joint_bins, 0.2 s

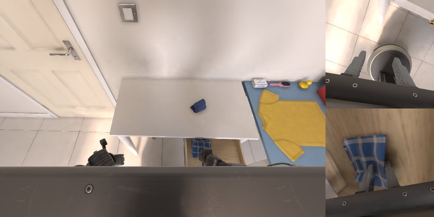R joints 11 32 -85 74 16 -40 -13, 324 -259 681, 44 -2 -90, -90 3 -44, 22. L joints -22 26 -26 122 -17 -82 59, 252 239 864, 20 5 -98, 13 -99 -3, 59. Torso joints 947. Base. Head 0 60. Camera 117 0 1626, 50 0 -87, 0 -100 0

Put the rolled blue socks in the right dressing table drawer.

130 133 136 138 97 120 143 52 128 128 128 128 128 128 128 137 128 128 128 128 128 128
